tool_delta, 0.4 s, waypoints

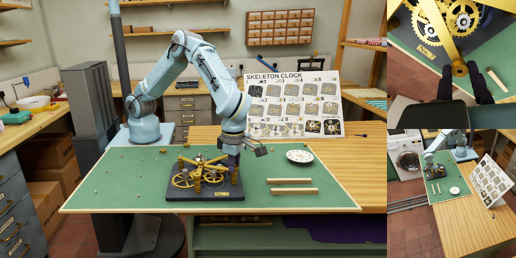R 97 393 650, 0 100 0, 55 0 84, 24. Base. Camera 482, -2 38 93, 100 5 0

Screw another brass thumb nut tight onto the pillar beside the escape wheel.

R502497502500500514490 B500500500
